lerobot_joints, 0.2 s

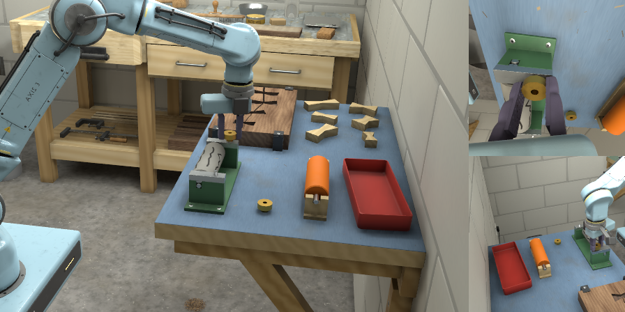R joints -41 30 -15 80 -16 85 73, 526 297 89, -1 1 -100, 95 32 -1, 27. Torso joints 370. Camera 683 -867 571, -12 90 -42, 99 15 3
{"j1.pos": -41.4, "j2.pos": 30.5, "j3.pos": -14.6, "j4.pos": 79.7, "j5.pos": -16.0, "j6.pos": 84.5, "j7.pos": 72.6, "grip.pos": 37, "t1.pos": 369.6}

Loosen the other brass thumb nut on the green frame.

{"j1.pos": -37.7, "j2.pos": 29.8, "j3.pos": -7.6, "j4.pos": 79.9, "j5.pos": -19.6, "j6.pos": 84.0, "j7.pos": 47.9, "grip.pos": 0, "t1.pos": 369.6}
